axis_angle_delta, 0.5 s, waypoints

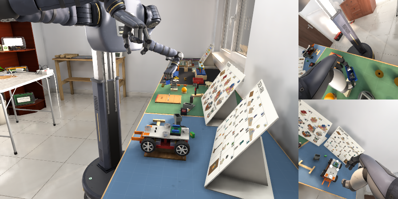R 430 -201 1142, 0 0 -100, 86 50 1, 37, tips 15 21 124, 24 73 125, 6 73 125, -10 40 66, -22 39 60. L -19 506 814, 0 0 -100, -1 100 0, 27, tips 17 -18 124, 18 -74 126, 6 -45 63, -10 -43 56, -22 -42 51. Base. Camera 996 -687 1216, -68 66 -33, 70 72 0

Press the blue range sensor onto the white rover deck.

right position: 0.0 0.0 0.0; gripper: 3.7; thumb: 0.0 0.1 0.0; index: 0.0 0.1 0.0; middle: 0.0 0.0 0.0; ring: 0.0 0.0 0.0; little: 0.0 0.0 0.0
left position: 5.4 1.0 6.0; rotation: 0.02 -0.01 1.00 3.4; gripper: 1.2; thumb: 0.3 -3.5 -1.1; index: 0.2 3.3 -1.1; middle: 0.0 0.1 0.0; ring: 0.0 0.1 0.0; little: 0.1 0.0 0.0
base: 0.0 0.0 0.0
